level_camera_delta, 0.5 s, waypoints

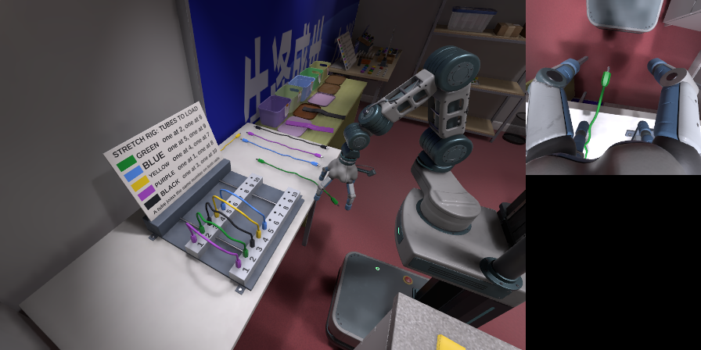R 293 680 684, -6 100 3, -90 -4 -44, 148, tips 0 -83 158, 84 0 158, 0 84 158, -84 0 158. Base. Camera 1515, 1 66 75, 100 -1 0

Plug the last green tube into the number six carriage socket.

R498502514493511488463t500519500i481500500m500479500r521500500 B500500500
